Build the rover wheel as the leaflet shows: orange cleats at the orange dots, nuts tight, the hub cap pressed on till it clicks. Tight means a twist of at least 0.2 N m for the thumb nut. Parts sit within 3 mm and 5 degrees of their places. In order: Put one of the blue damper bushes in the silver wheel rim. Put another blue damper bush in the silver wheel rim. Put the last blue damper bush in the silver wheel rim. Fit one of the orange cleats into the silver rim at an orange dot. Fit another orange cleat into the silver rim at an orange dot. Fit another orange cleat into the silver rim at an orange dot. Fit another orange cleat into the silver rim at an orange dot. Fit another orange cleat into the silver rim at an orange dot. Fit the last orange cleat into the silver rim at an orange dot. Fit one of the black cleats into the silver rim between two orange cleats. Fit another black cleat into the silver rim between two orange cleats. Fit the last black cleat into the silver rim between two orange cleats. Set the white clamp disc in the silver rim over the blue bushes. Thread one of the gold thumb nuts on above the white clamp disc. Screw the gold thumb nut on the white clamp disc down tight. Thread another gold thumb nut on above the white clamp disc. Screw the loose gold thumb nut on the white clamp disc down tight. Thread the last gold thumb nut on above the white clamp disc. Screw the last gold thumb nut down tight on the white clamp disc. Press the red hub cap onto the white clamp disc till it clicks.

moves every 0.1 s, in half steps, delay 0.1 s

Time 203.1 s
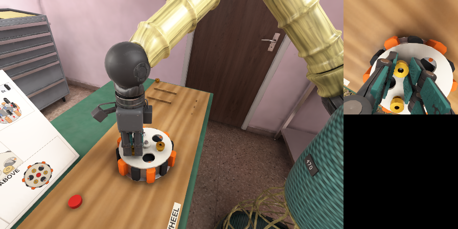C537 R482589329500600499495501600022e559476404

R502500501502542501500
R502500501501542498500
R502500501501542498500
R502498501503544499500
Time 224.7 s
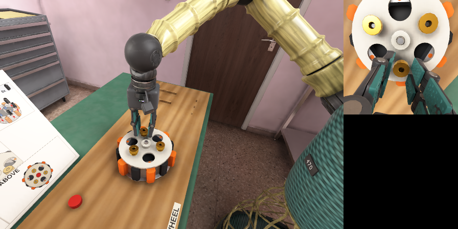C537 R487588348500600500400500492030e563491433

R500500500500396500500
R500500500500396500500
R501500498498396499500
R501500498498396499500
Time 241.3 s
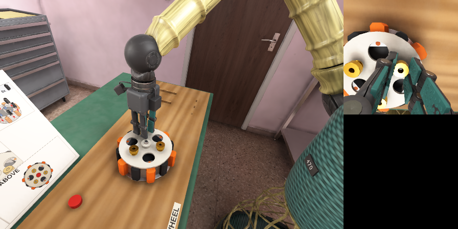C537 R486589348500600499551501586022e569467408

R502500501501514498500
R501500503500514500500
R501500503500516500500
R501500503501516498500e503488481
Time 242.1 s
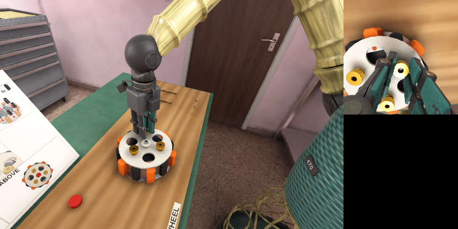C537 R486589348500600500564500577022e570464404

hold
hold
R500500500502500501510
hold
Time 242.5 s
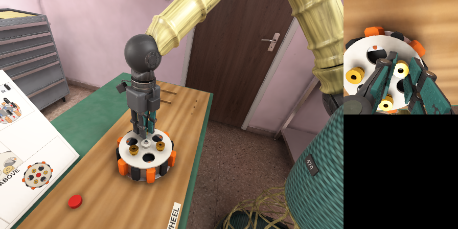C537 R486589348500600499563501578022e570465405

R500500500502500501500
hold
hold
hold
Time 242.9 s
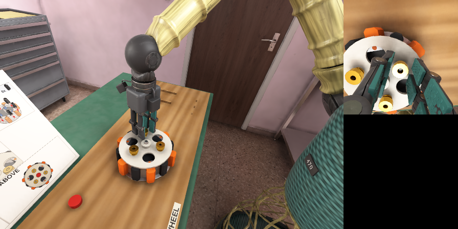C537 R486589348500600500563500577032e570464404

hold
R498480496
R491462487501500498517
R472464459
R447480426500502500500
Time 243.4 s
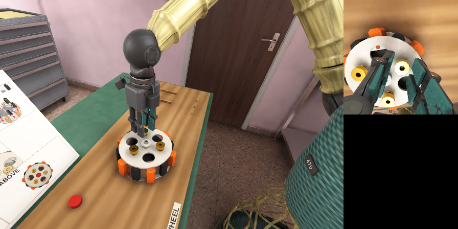C537 R485583346500600500563500577037e569464402

R431494407
R428500400500502500500
R430508401e436552433
R430516401e432564439
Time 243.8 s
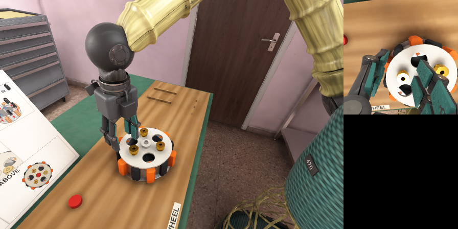C537 R472582328501600500564499577049e559469390

R429530403499502502500e436566429
R433542408e436576433
R445558423501502503500e440584453
R458570443e450576459
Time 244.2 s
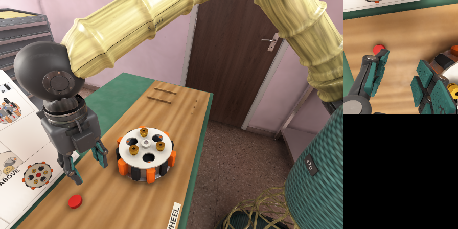C537 R457588307501600500565499576049e545484375

R475564468
R490546486
R498522496
hold
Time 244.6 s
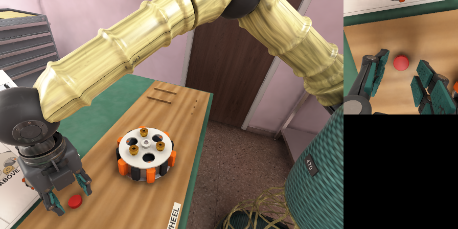C537 R450601299500600501566499575049e537497368

R501500503
hold
hold
R500500500
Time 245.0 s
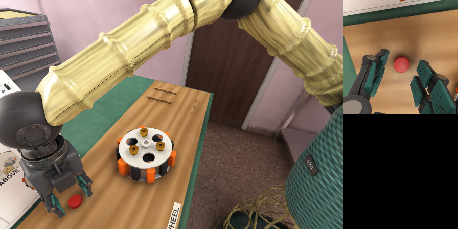C537 R450602299500600501566500576049e537497369

R500506500500502500500
R502518501
R502524501
R500522500
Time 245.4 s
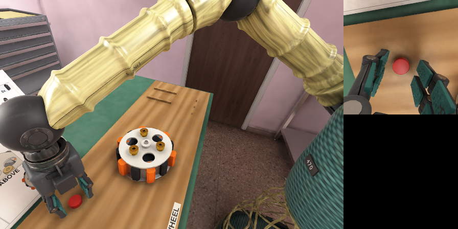C537 R451604299500600501566500575049e536498369

R500512500
hold
hold
R500500500500500500460
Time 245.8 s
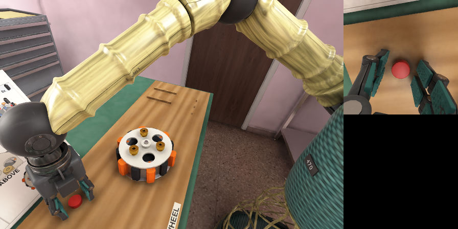C537 R451607299500600501566500575049e536499369

R500500500500500500460
R501500498500500500460
R501500498500500500473
hold
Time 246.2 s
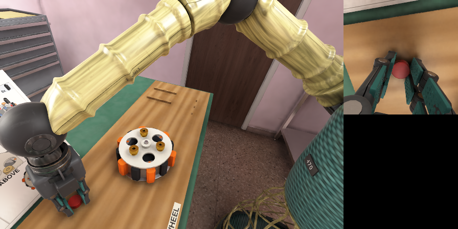C537 R451607299500600501566500575026e536499369

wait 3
R502480501
R506458506
R521436520
R538424538
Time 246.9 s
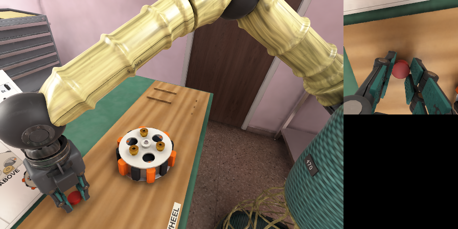C537 R453599301500600501566500575026e539494371

R555426556498502499500e550428560
R567436566e558426569
R576448574
R580458579
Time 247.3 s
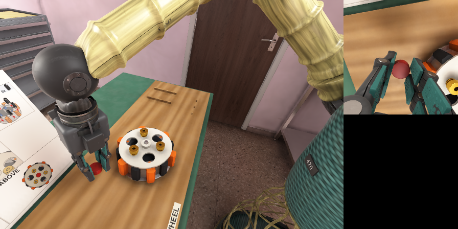C537 R464586313499600500567501574026e548482382

R582468580501502498500
R582478580
R576494574
R564510564499502497500
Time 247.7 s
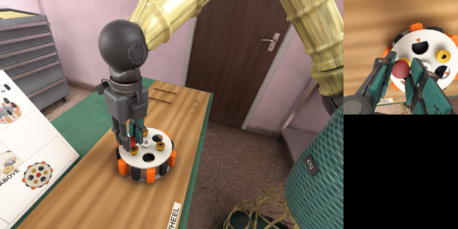C537 R482580330498600500567501574026e562469399

R539522539
R515526517
R505522503
R503512499
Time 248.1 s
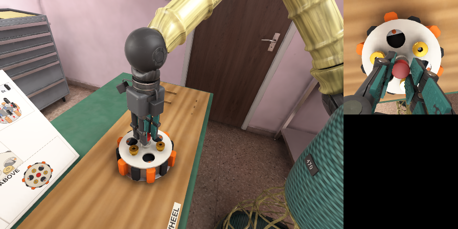C537 R489585337500600500568500573026e568468408

hold
hold
hold
hold
R500504500
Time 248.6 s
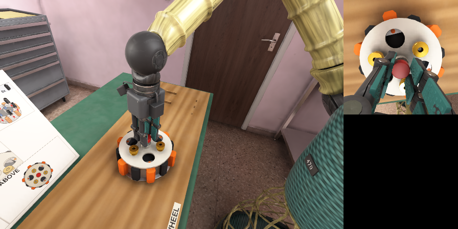C537 R489585337500600500568500573026e568468408

R501508498
R501510498
R500510500
R500510500
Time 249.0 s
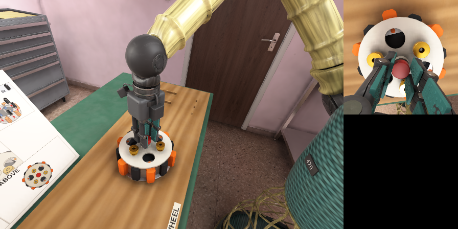C537 R490587337500600500568500573026e567468407

R500508500
R500504500
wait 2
R500504500
R500508500
R500510500
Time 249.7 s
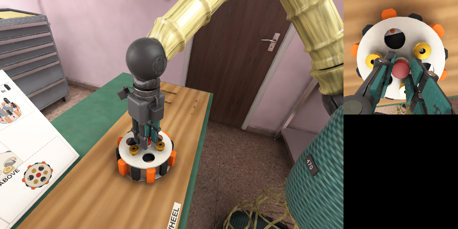C537 R490588337500600500568501573026e566469407

hold
R498510499
hold
hold
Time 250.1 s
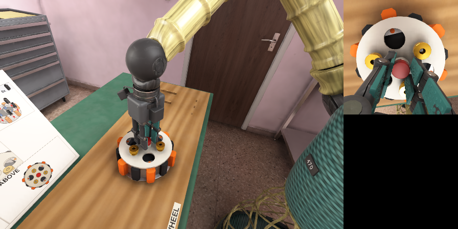C537 R490588337500600500568500573026e566469407

R500506500
R500502500500500500510
R500500500500502500508e502496494
Re502496494
R500498500500500500500
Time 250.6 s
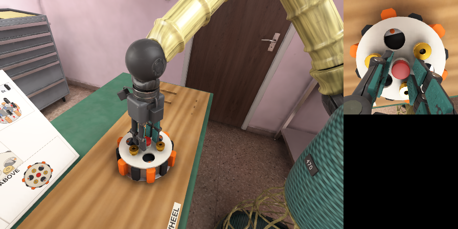C537 R490588337500600500569500573035e567468406

hold
hold
R501500498
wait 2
R502482501
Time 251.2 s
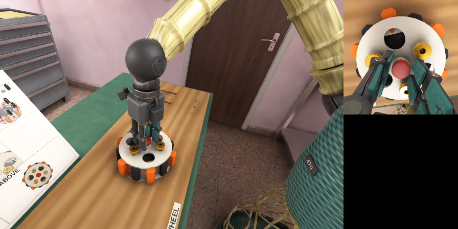C537 R490588337500600500568500573035e566468406

R507462500500500500540
R530442505500500500540
R554432508500500500540
R574426511
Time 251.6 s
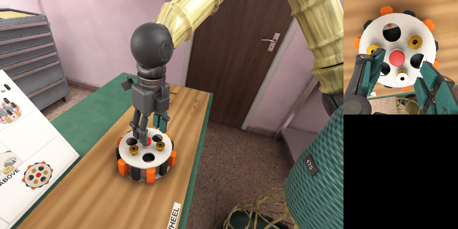C537 R496577338500600500568500573075e575462409

R580426512
R577436513
R569448510
R550466508
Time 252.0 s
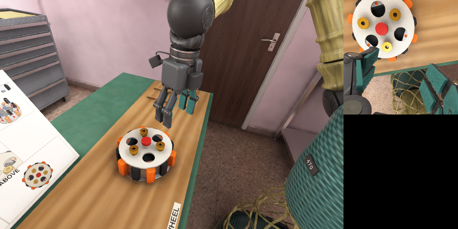C537 R512563341499600500568501573079e592454416

R530484505
R515496502
hold
hold
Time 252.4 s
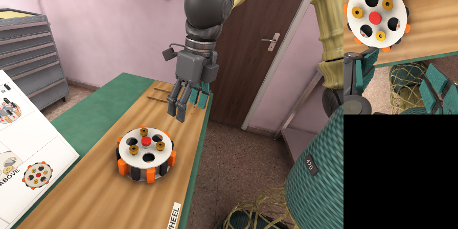C537 R517561341500600500569500573079e595453418

hold
hold
hold
hold
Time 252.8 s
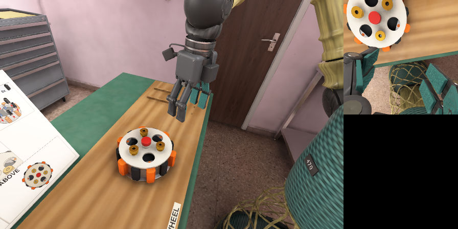C537 R517561341500600500569500573079e595453418

hold
hold
hold
hold
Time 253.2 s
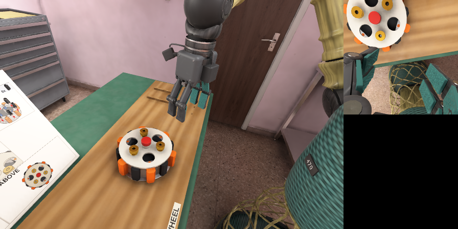C537 R517561341500600500569500573079e595453418

done
